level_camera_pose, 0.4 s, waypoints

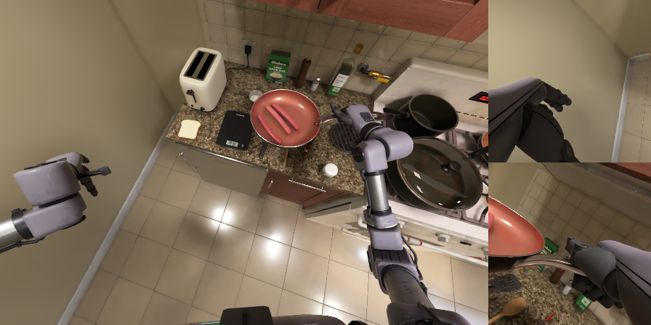R 346 567 389, -14 90 41, -11 -43 90, 0, tips 54 100 77, 21 41 67, 5 44 64, -12 45 58, -29 49 57. L -479 523 156, -28 95 -15, 56 3 -83, 96, tips 15 12 123, 26 -105 124, 5 -106 125, -16 -106 122, -40 -102 103. Base. Camera 817, 0 93 36, 100 0 0
R586642347486590541489457590000t500500500i500500500m500500500r500500500l500500500 L380631289472595485556503417096t500500500i500500500m500500500r500500500l500500500 B500500500

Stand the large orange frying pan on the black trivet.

R586641347482589542491456590000i500503495m500502495r500502498 B500510502
